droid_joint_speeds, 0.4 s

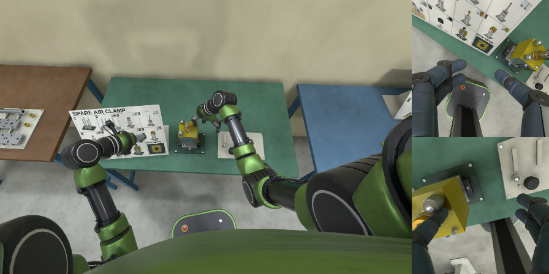R joints -7 11 88 35 -78 121, 544 -97 190, -2 1 -100, -42 -91 0, 96, tips 0 -55 146, 12 58 147, -12 58 147. L joints 12 -14 136 45 -92 103, 435 205 344, 41 -2 -91, 29 -95 15, 39, tips 0 29 146, 12 -27 146, -12 -28 146. Torso joints 816. Base. Camera 82 -8 1002, 45 -9 -89, -19 -98 0

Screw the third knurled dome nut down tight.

[-0.06, -0.16, 0.23, -0.03, -0.01, 0.08, 0.09, 0.000, -0.007, -0.002, 0.000, 0.000, 0.000, 0.000, 0.000, 0.000, 0.02, -0.03, 0.03, 0.01, -0.01, -0.02, 0.68, 0.000, 0.000, 0.000, 0.000, 0.000, 0.000, 0.000, 0.000, 0.000, 0.000, 0.004, -0.001, -0.003]
